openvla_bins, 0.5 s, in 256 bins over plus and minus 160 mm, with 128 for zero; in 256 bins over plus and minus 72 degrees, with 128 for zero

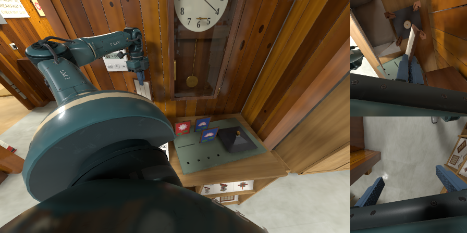R 451 503 -150, 0 75 66, -52 -57 64, 110. L -178 -184 632, 0 75 66, 43 -59 68, 4. Base. Head 59 41. Camera 1415, 0 -75 -66

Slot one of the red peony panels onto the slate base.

128 128 128 128 128 128 255 95 128 188 128 92 96 0 128 128 128 128 128
